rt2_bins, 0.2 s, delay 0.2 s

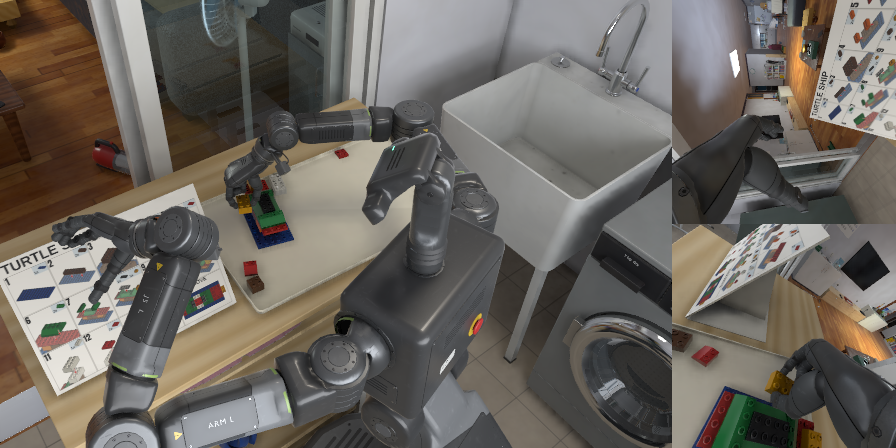R 559 -118 109, 0 0 -100, 62 78 0, 15, tips 15 25 124, 16 66 125, 7 44 64, -10 40 58, -21 40 52. L 425 371 412, 37 69 -63, -92 36 -15, 96, tips 15 12 123, 21 -106 124, 4 -106 125, -13 -107 122, -28 -104 102. Base. Camera -268 670 1201, 40 -57 -72, -80 -60 4

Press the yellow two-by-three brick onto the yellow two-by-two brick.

0 143 102 126 130 127 136 254 128 128 128 128 128 128 128 128 128 127 129 127 128 129 127 128 128 128 128 128 128 0 128 128 128 128 128 128 128 128 128 128 128 128 128 128 128 128 128 128
